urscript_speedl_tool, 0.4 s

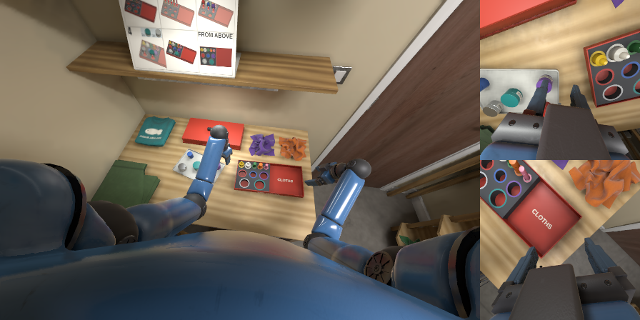R 367 729 335, -31 91 29, 68 0 73, 94. L -90 766 451, 0 100 0, 81 0 -59, 46. Base. Camera 856, 0 86 51, 100 0 0

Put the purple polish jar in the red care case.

speedl(in_tool([0.000, 0.000, 0.000, 0.00, 0.00, 0.00]), a=5) # right
rq_move(0) # right
speedl(in_tool([-0.033, -0.044, 0.002, 0.00, 0.00, -0.57]), a=5) # left
rq_move(122) # left
set_base([0.000, 0.000, 0.000])
